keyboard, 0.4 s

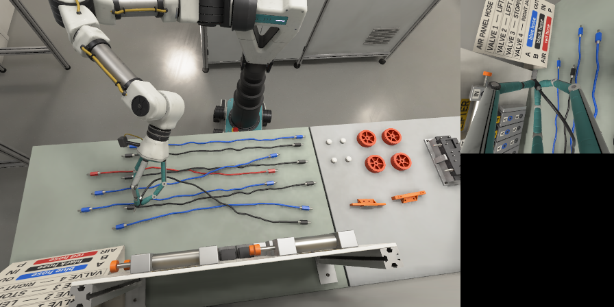R -221 746 145, -30 61 -73, 24 79 57, 8, tips 0 -12 196, 9 6 199, -7 5 199. Base. Camera 904, 6 93 37, 100 -6 0

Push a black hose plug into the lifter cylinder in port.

> d38 r44 s24 k4 q16 z54
